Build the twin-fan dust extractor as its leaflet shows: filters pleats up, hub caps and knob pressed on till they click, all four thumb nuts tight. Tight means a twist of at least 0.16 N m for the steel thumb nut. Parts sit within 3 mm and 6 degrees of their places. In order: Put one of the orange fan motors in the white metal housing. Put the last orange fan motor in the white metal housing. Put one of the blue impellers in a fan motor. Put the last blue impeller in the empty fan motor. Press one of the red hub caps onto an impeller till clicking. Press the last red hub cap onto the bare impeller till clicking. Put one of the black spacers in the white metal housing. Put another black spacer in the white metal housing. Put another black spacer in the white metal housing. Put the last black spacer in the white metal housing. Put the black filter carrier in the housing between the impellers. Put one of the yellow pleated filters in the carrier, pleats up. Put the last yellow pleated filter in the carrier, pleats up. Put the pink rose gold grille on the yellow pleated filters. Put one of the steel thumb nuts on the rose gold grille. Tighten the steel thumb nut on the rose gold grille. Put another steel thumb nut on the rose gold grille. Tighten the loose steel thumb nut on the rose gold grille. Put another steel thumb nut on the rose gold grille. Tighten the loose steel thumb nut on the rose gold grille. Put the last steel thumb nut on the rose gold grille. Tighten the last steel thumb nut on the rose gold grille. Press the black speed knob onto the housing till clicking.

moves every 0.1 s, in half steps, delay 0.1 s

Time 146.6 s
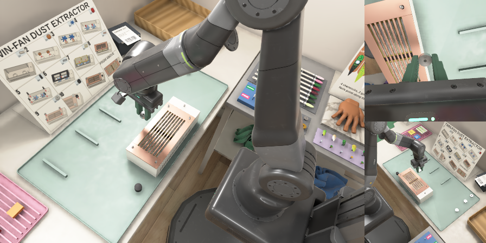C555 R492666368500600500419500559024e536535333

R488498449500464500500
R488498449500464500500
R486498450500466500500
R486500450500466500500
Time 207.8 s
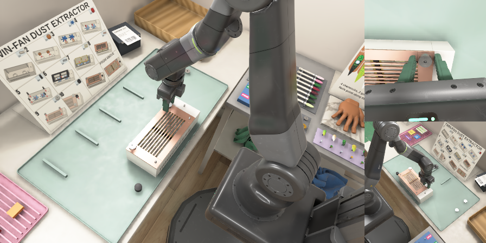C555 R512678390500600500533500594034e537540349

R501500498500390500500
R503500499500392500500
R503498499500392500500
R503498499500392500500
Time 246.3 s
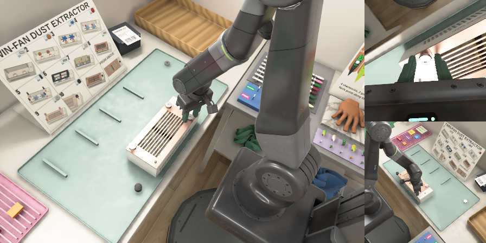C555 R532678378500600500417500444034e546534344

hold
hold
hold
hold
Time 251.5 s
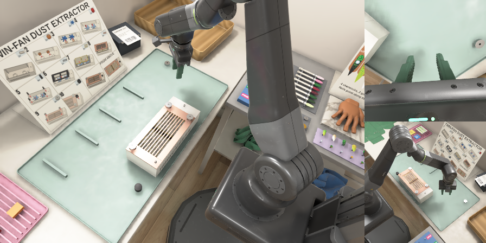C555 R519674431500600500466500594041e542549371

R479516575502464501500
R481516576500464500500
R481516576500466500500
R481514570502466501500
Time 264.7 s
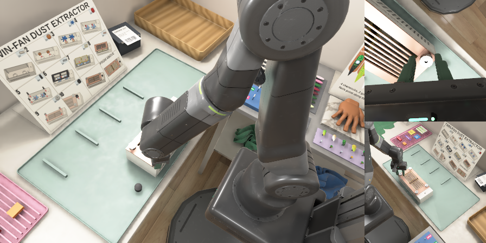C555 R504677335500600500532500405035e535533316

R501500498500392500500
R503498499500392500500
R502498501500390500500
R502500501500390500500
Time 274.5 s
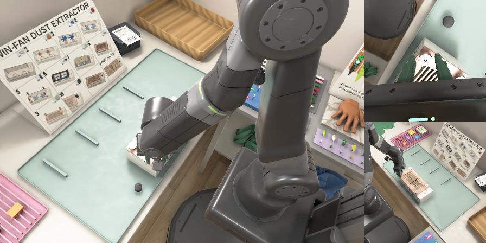C555 R504677335500600500403500476035e535533316

R502500501500392500500
R501500498500392500500
R501498498500398500500
R502498501500436500500
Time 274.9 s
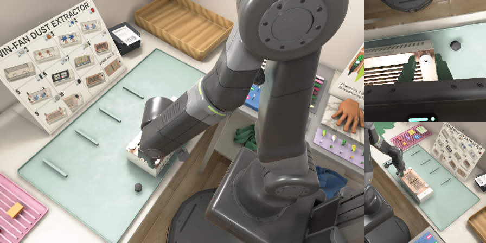C555 R504677335500600500450500413035e535533316

hold
R502500501
R500500500500500500474
hold
hold
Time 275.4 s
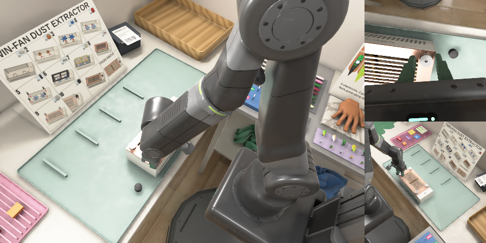C555 R504677335500600500467500405035e535533316

hold
hold
hold
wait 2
R504500501500546500500
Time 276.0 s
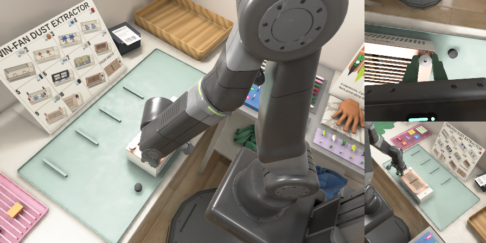C555 R504677335500600500468500405023e535533316

R504500501500592500500
R504500501502608501500
R504500501502610501500
R504498501500610500500
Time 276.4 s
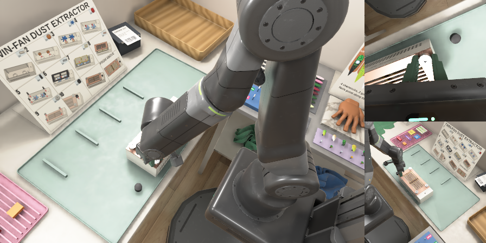C555 R504677335500600501417500444023e535533316

R504498501500610500500
R504498501500610500500
R504498501500610500500
R502498501500610500500
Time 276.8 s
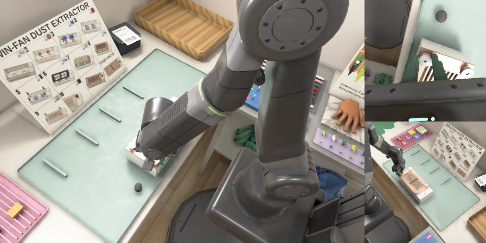C555 R504677335500600500403500523023e535533316

R502498501500608500500
R502498501500608500500
R502498501500610500500
R502498501500610500500
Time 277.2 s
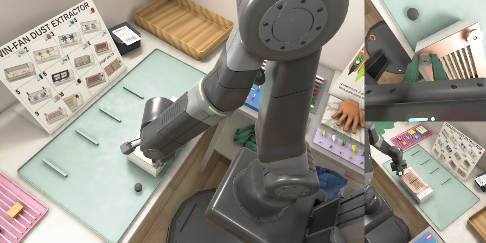C555 R504677335500600500450500587022e535533316

R501498503500608500500
R501498503500608500500
R501498503502610501500
R501498503502610501500
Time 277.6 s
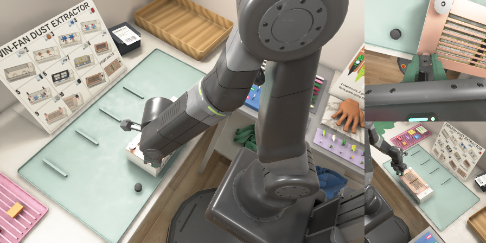C555 R504677335500600500530500595022e535533316

R501498503502608501500
R501498503502608501500
R501498503502604501500
R501498503502580501500
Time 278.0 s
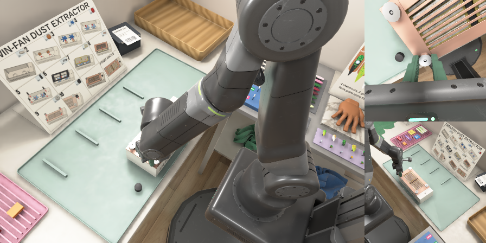C555 R504677335500600500590500543022e535533316

R503498503502552501500
R503498503500538500500
R503498503500536500500
R503498503502536501500
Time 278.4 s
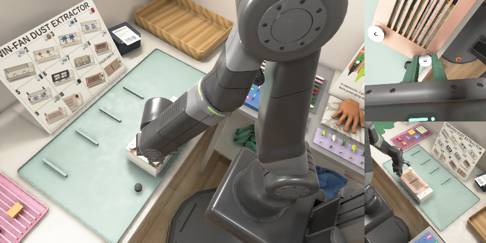C555 R504677335500600500600500504022e535533316

R503498503502540501500
R503498503502566501500
R503498503500588500500
R503498503500576500500
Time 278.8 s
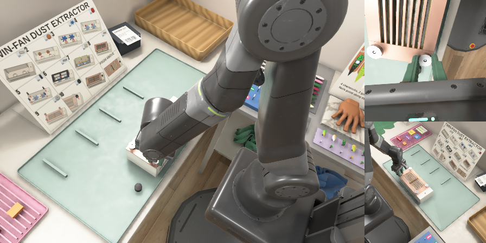C555 R504677335500600500593500463022e535533316

R503498503502552501500
R503498503502538501500
R503498503502536501500
R503498503500536500500
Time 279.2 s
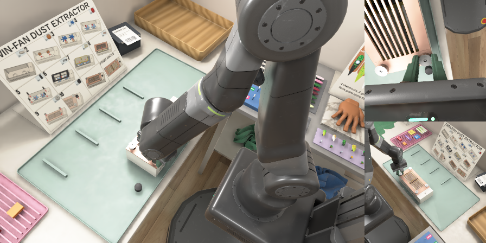C555 R504677335500600500571500430022e535533316

R503498503500540500500
R503498503502566501500
R503498503502586501513
R503498503500560500500
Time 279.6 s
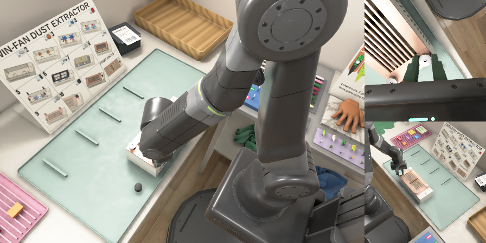C555 R504677335500600500536500407022e535533316

R503498503500522500500
hold
hold
hold
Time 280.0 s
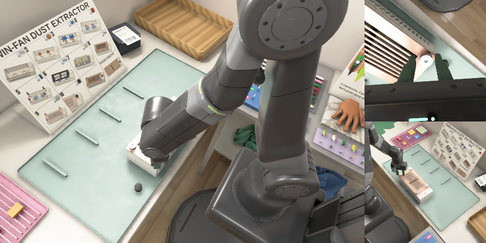C555 R504677335500600500518500402035e535533316

R503500499500454500500
R503500499500408500500
R502498501500392500500
R502498501500392500500
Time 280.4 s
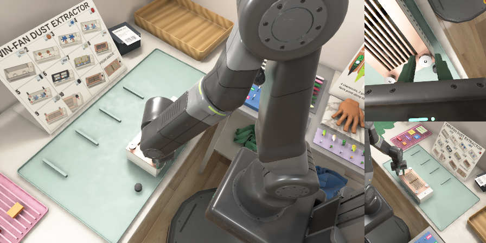C555 R504677335500600500559500419035e535533316

R502500501500392500500
R500500500500390500500
R500500500500390500500
R502498501500392500500
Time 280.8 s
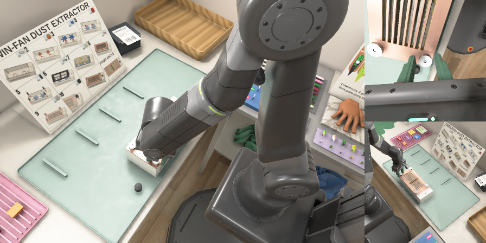C555 R504677335500600500599500488035e535533316

R503498499500392500500
R503500499500390500500
R502500501501390498500
R502500501501392498500
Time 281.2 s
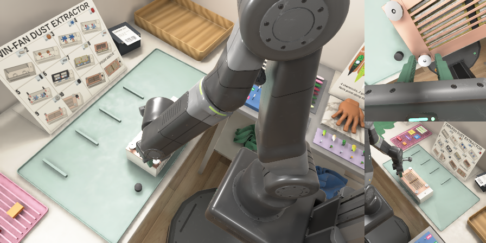C555 R504677335500600500576500565035e535533316

R500498500500392500500
R500498500500392500500
R502500501500390500500
R502500501500390500500
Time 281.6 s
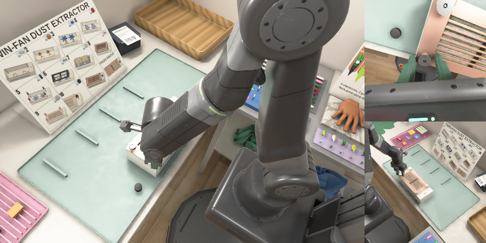C555 R504677335500600500505500600035e535533316

R502498501500392500500
R502498501500392500500
R502500501500390500500
R500500500501390498500
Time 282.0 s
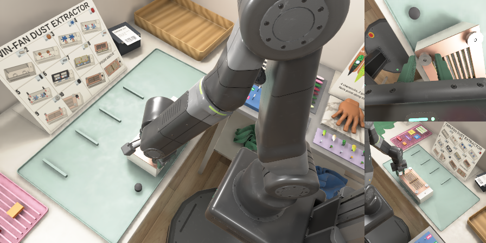C555 R504677335500600500430500571035e535533316

R500500500501392498500
R503498499500400500500
R502498501499436502500
hold
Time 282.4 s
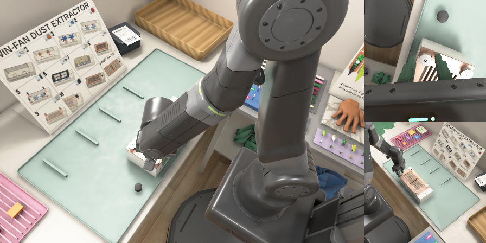C555 R504677335500600500400500504035e535533316

hold
R503500499500500500474
hold
hold
hold
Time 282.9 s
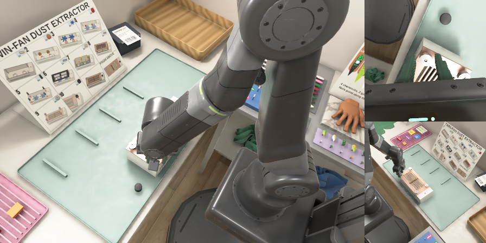C555 R504677335500600500400500499030e535533316

R502500501
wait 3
R502500501500546500500
R502500501500592500500
R502500501500608500500
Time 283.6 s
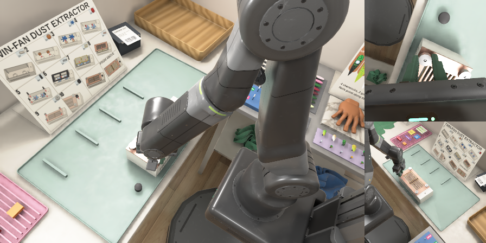C555 R504677335500600500401500513023e535533316

R502500501500604500500
R500500500500578500500
R500500500500552500500
R499498502500538500500
